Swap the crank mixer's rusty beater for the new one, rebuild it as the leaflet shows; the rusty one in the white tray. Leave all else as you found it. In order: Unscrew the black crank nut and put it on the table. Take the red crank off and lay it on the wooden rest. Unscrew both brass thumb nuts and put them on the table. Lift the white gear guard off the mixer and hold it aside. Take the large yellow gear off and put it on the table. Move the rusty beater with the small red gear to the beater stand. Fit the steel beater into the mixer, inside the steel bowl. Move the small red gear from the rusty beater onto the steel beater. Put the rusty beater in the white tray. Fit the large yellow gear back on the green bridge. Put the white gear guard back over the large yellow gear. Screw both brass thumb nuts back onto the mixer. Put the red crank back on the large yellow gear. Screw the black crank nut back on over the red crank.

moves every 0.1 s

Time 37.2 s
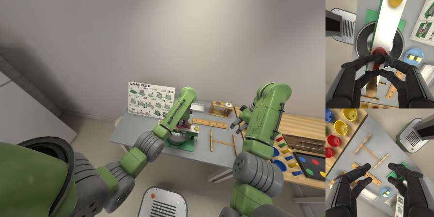C549 R607636331500600500414500448039t518472647i518527647m482527647r482473647e570600268 L532660355500600500488500599018t518516646i518482646m482494642r482506642e486614295

L497498507500446500500
L495499506500447500500
L494499505500447500500
L493499504500446500500
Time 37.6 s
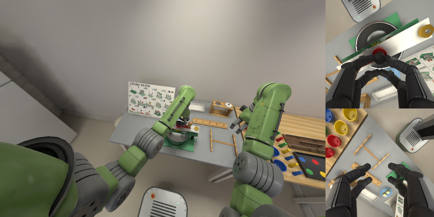C549 R607636331500600500414500448039t518472647i518527647m482527647r482473647e571600268 L530660358500600500419500559018t518517646i518482646m482494642r482506642e485609296

L492498503501446500500
L492498501501446500500
L491499500500446500500
L491499498500447499500e495495499
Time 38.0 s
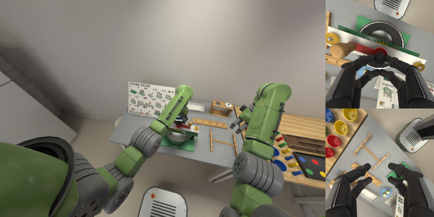C549 R607636331499600500414500448039t518472647i518527647m482527647r482473647e571600268 L527660359500600500402499481018t518517646i518483646m482494642r482506642e483605296

L491499497500446500500e495496497
L492499495500446500500
L493499494500446500500e496499496
Re501502502 L494499493500446500500e496500496
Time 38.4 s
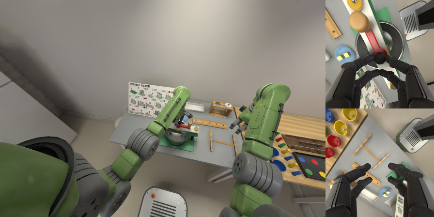C549 R607637331499600500414500448039t518472647i518527647m482527647r482473647e570601268 L524661358500600500439500421018t518517646i518483646m482494642r482506642e481605294

L496499492500446500500e497502495
L497499491500447500500
L499499491500446499500e498500495
L501499491500446499500e499500495
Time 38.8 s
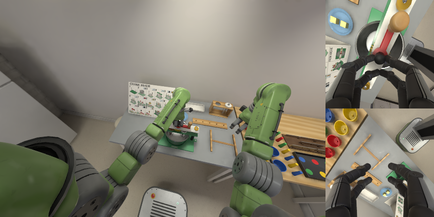C549 R607637331499600500414500448039t518472647i518527647m482527647r482473647e571601268 L523660354500600500526500403018t518517646i518483646m482494642r482506642e479604291

L502498492500446500500e500502496
L503499493500446500500e502500498
L504499493500450500500e502501498
Re500497501 L502499496500469500500e502502500
